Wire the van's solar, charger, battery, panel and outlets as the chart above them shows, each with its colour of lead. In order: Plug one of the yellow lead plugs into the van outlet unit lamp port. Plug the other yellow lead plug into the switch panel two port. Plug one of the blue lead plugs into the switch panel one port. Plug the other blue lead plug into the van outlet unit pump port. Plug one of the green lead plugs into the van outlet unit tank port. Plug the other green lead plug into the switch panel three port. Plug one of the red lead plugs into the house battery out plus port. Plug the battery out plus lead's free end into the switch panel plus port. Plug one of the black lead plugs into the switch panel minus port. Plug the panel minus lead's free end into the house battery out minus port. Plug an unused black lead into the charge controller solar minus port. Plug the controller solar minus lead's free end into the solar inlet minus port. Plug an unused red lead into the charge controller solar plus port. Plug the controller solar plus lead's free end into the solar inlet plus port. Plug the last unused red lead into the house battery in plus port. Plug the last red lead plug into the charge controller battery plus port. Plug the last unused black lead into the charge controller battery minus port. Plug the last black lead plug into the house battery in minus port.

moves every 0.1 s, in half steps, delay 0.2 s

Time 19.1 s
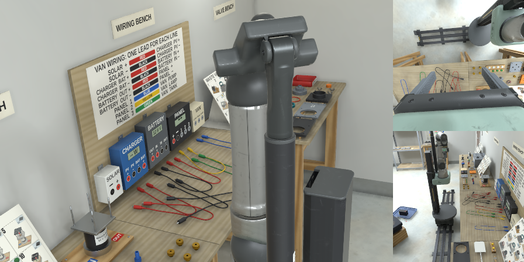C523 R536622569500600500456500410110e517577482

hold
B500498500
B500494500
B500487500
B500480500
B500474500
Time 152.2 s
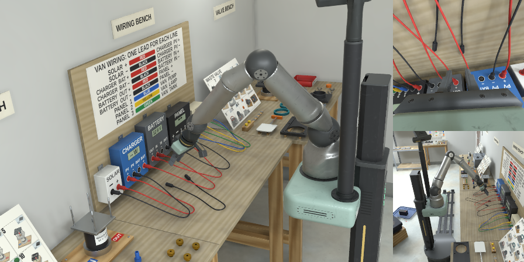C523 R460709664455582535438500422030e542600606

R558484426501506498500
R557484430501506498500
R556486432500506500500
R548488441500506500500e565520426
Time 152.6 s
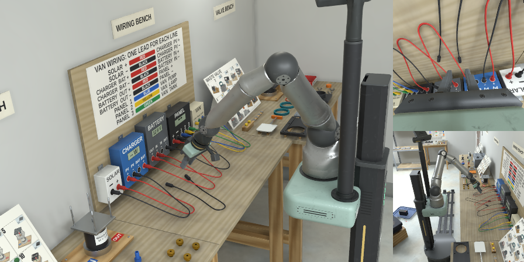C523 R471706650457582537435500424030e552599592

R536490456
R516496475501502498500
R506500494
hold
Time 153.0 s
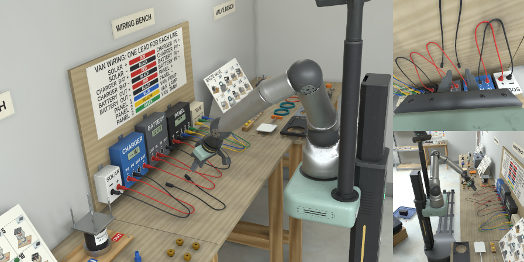C523 R480703639458582539432500427030e567602577

hold
R478518512500506500500
R459538523500510500500
R452562533
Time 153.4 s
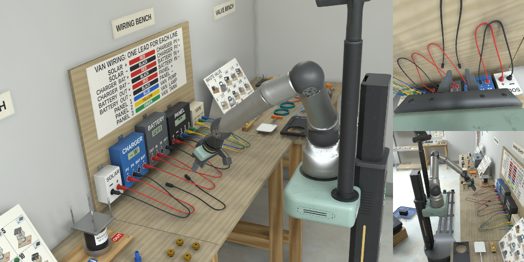C523 R480703639459582539431500427030e568603576

R459576538
R459586540
R460584539
R459574540
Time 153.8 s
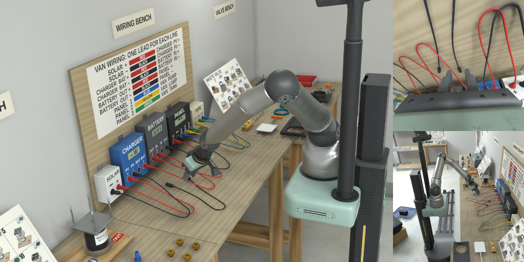C523 R470718646461582541428501430030e550609580

R458560542
R461538541
R462516540
R463506538
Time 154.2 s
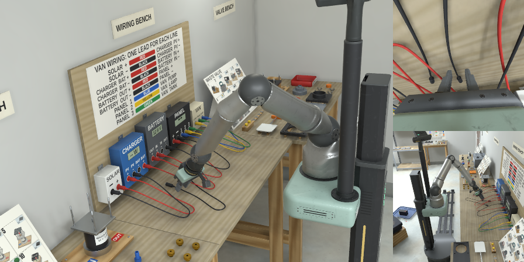C523 R461733656461582541428501430030e532615594

R462504537
R464504536
R469504533
R481502519
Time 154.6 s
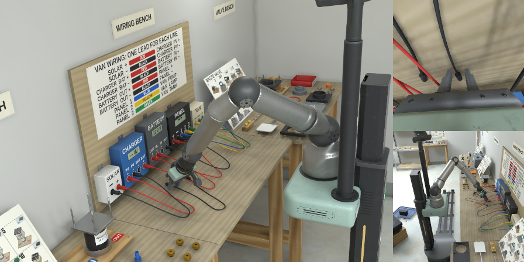C523 R453735664460582541428500430030e525619601

hold
hold
R500500500500500500470
hold
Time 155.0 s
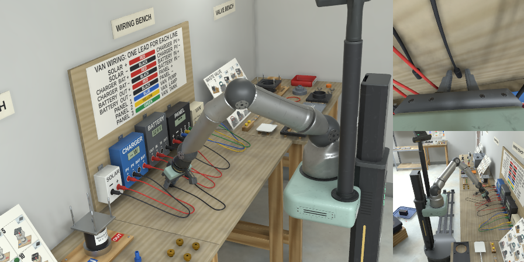C523 R449735667460582541428500430030e521621605

hold
hold
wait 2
R524494475
R549488451
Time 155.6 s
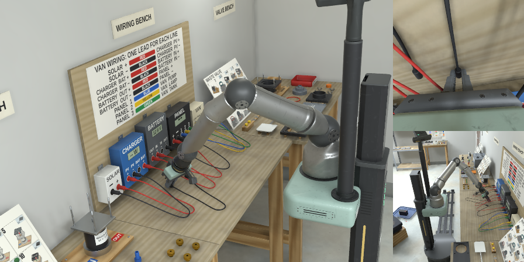C523 R449735667460582541428500430013e522621605

R563476436
R566466436500500500500
R557438446500496500500
R533418467500492500500
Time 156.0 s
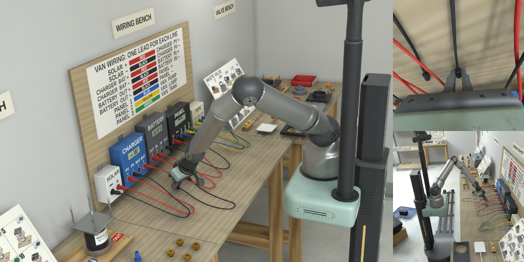C523 R458733658460582541429500430013e529616598

R482426495500486500500
R434446517500480500500
R406468534501476498500
R398480539500476500500e449508572
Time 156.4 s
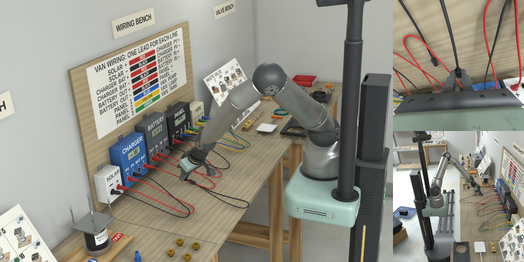C523 R464718651457582538433500425013e542606592

R396490539499476502500
R398498539499478502500
R416510534500484500500
R439522525500490500500
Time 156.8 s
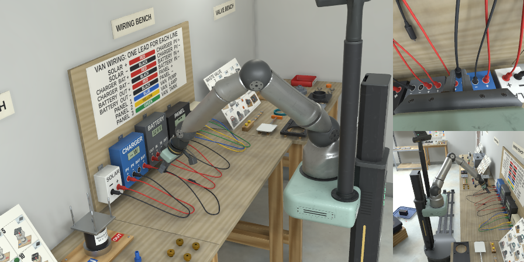C523 R443713658452582530447500415013e532607607

R468518513499494502500
R490508505
hold
hold
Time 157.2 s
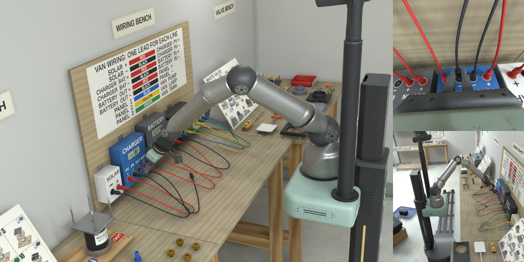C523 R429716664449582526455500411013e524613616

R491498503
R480496509
R478500512
R480500513
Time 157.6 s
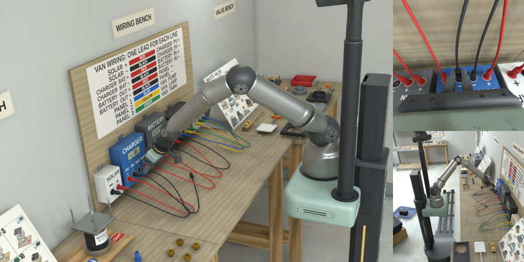C523 R428716664449582525455500411013e523614617

R477500509
R475500512
R480500509
hold
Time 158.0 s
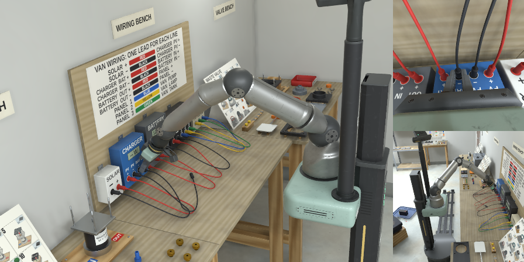C523 R424716666450583525455500411013e521617618

hold
R491498503
R501500498
hold
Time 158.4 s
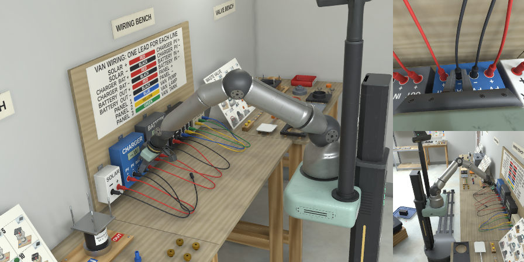C523 R424716667451584525455500411013e520618618

R503500499
hold
hold
R504500498500500500517
hold
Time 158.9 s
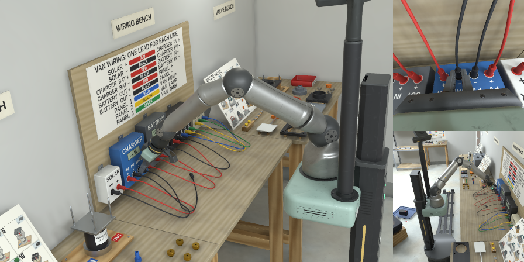C523 R424716667449582525455500411013e521616618

hold
hold
R509490497500502500500
R529470488500508500500
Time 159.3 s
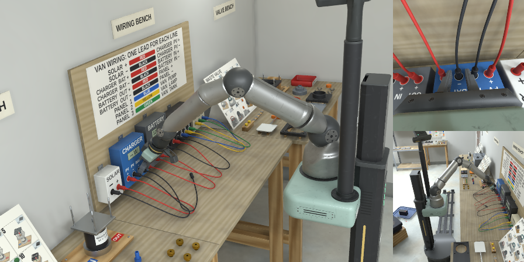C523 R425716666449582525455500411030e521616618

R549466484500518500500
R560480484501526498500
R565494488501532498500
R566498490500536500500
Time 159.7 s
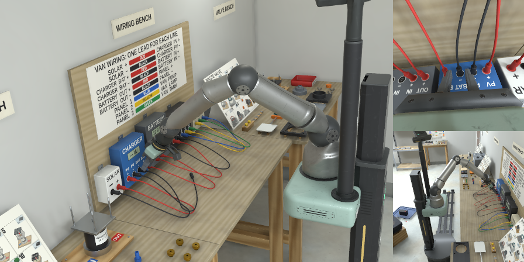C523 R432711664451582530447500415030e527612608

R566500490500536500500e526528412
R565502492501536498500
R566500490501536498500
R566500490500536500500
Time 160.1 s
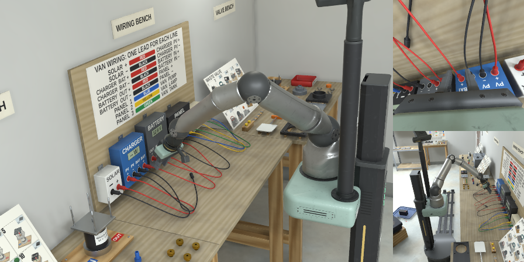C523 R445710662460582540429500429030e532615594

R564502489502534501500
R566502490501534498500
R566502490501536498500
R566502490500536500500
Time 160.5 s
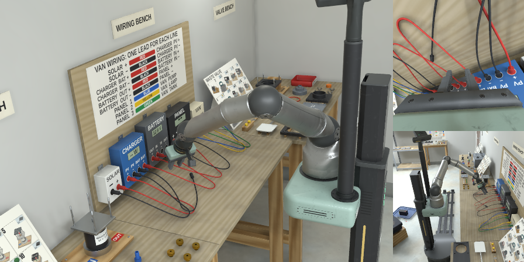C523 R459710659471582549413499451030e538622578

R560502489500532500500
R550500492501526498500
R532500495501516498500
R514500497
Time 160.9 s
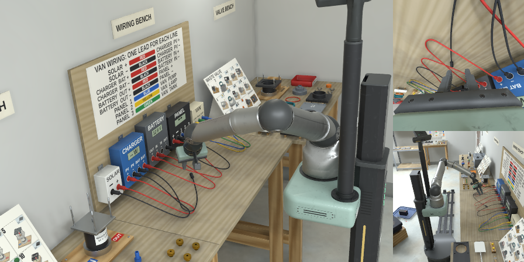C523 R475710657486582556403500477030e545630566

R503502499500502500500
hold
hold
R496526517498500499494e478514507
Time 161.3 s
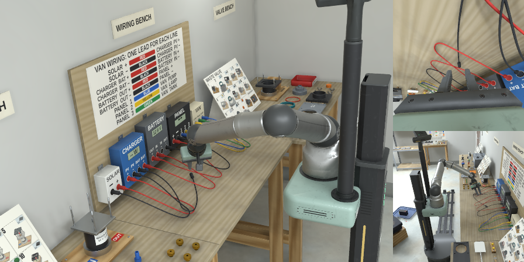C523 R478711656490582557402500482030e546631565

R493552533e459520519
R489572546500498500500
R491578551
R489574557
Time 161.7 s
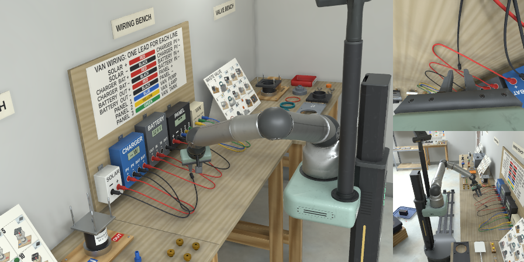C523 R477716660490582556402500482024e541634567

R489562557
R490540556
R489518553
R491508551
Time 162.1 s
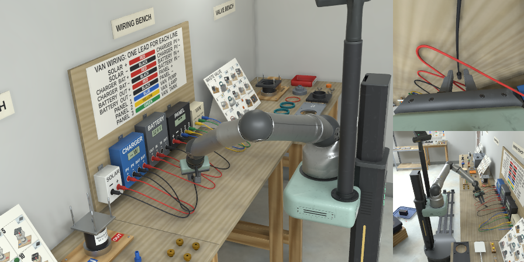C523 R475732672490582556402500482024e528638577

R492506542
R494502524
hold
R500500500
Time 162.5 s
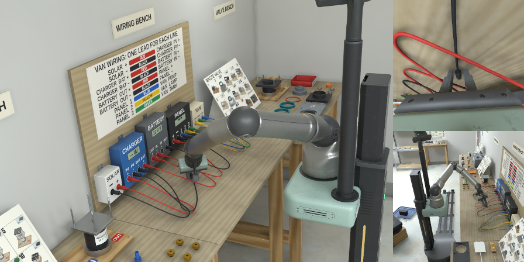C523 R473735683489582556402500481024e521638587

R500500500500500500476
hold
hold
hold
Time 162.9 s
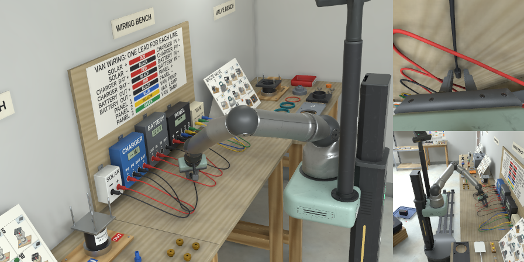C523 R472735684489582556402500481016e521638588

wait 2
R506492468
R513480437
R519454427502496501500e558488433
R520432437500492500500e568466444
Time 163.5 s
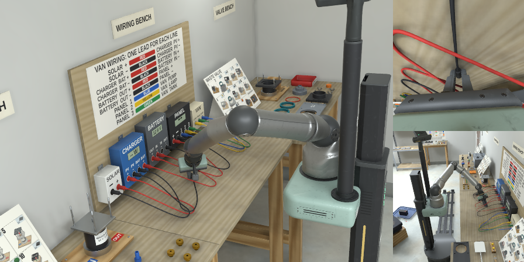C523 R473735682489582556402500481013e522638585

R516416458500484500500e565436473
R505416482501478498500
R485442519499470497500
R468472549498464499500
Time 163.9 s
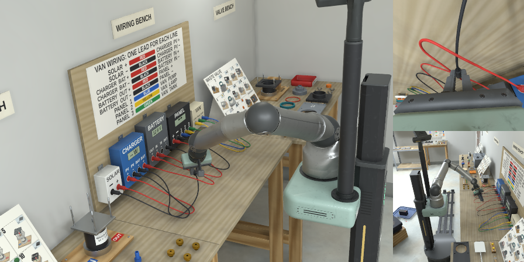C523 R477721668485582555403499474013e536629574

R459488564500462500500
R457492563500462500500
R457494563499462502500
R457492565499462502500
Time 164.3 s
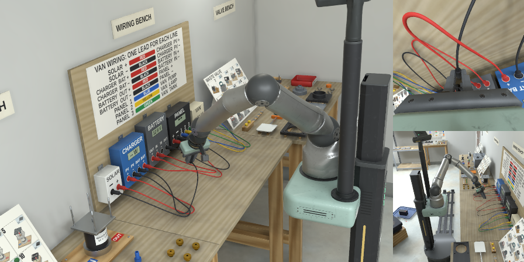C523 R471713676473582550413501451013e536612591

R457490563500462500500
R456490560500462500500
R458496561499462502500e513486642
R458502561499464502500e510500635
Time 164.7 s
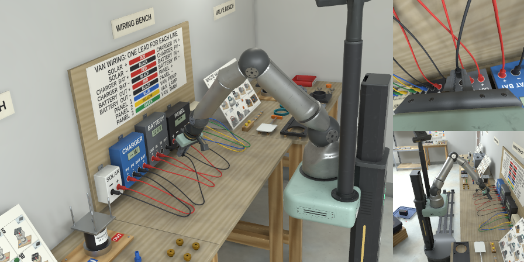C523 R462711690460582540430501428013e535601623

R458520549497470501500e500516614
R464534534497480501500e489528586
R477530516500490500500e491524551
R492512505e497510519
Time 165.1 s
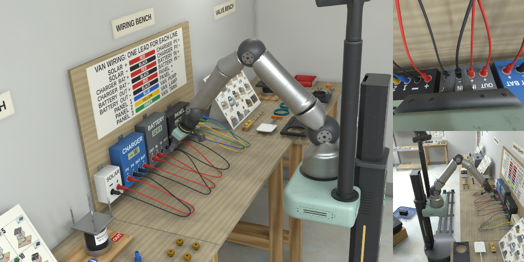C523 R452712703450582528451500413013e536600651

Re499502504
hold
hold
hold
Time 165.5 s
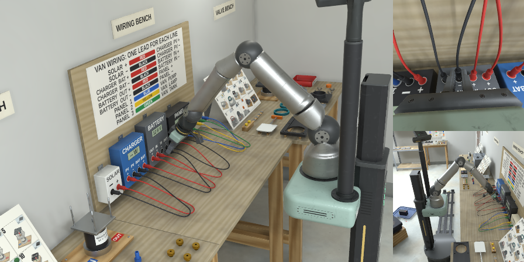C523 R449716705449582526455500411013e535603657

hold
R490502505
R482502510
R479502510
R479498510
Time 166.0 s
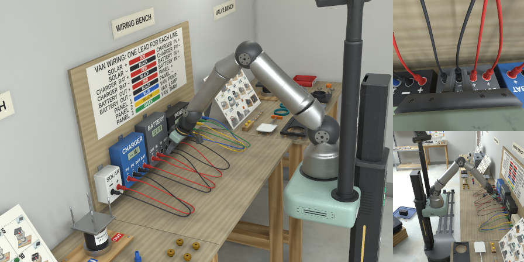C523 R449716705449582526455500411013e534604657

R476498511
R472500513
R475500512
hold
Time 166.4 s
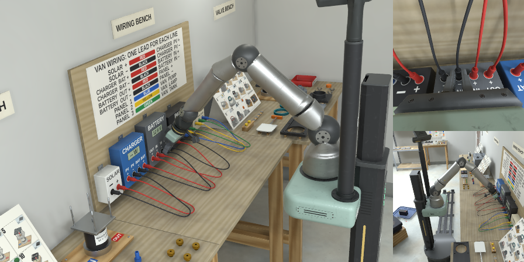C523 R445716707451583525455500411013e530607656

hold
R491500503
R500500500
R501500498
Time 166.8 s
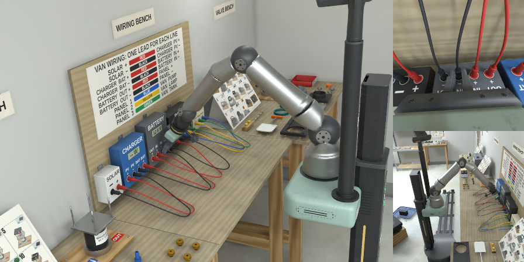C523 R445716707451584525455500411013e530607656

hold
hold
R502500497500500500517
hold
hold
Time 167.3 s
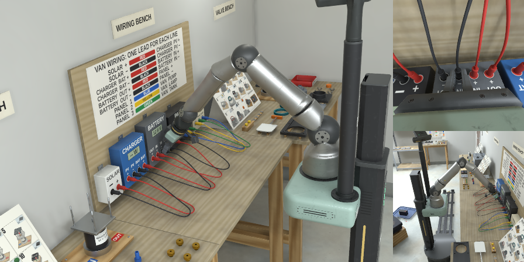C523 R445716707449582526455500411013e531606657

hold
R508490498
R524472489
R541456481500500500530
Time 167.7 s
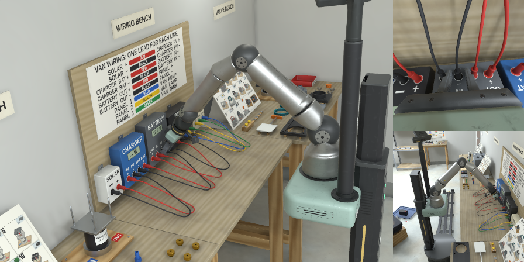C523 R445716707449582526455500411030e531606657

R555448474
R565448470
R569450471
R570452469
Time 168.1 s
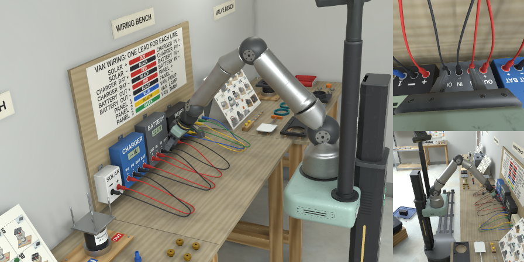C523 R453708703449582526455500411060e540598653

R570452469e570456462
R563456472500500500500e563464465
R549466480e552474472
R530480486e534486481
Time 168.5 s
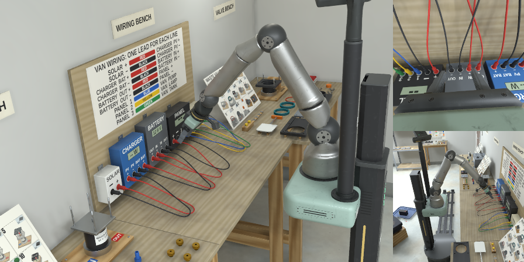C523 R468696696449582526455500411060e555587646

R513492494e514494493
Re501498498
hold
hold
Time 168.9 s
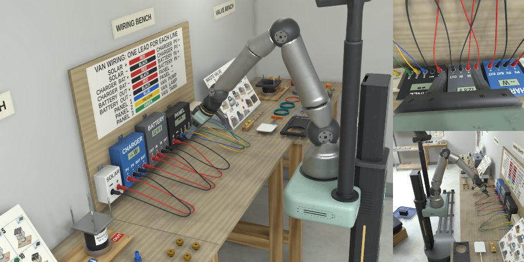C523 R476691693449582526455500411060e563583642

hold
hold
hold
hold
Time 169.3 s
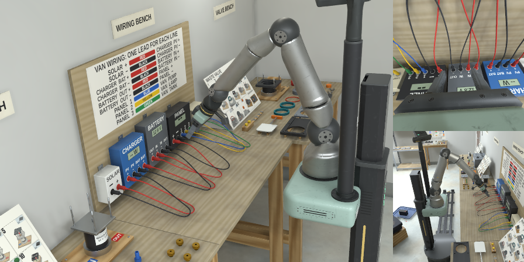C523 R476691693449582526455500411060e563583642

hold
hold
hold
hold
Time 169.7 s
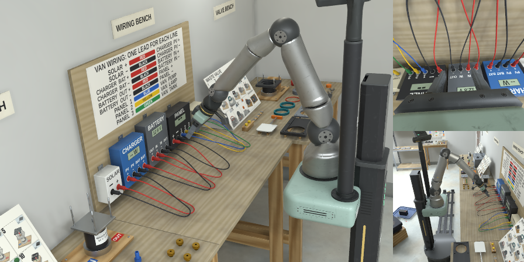C523 R476691693449582526455500411060e563583642

done
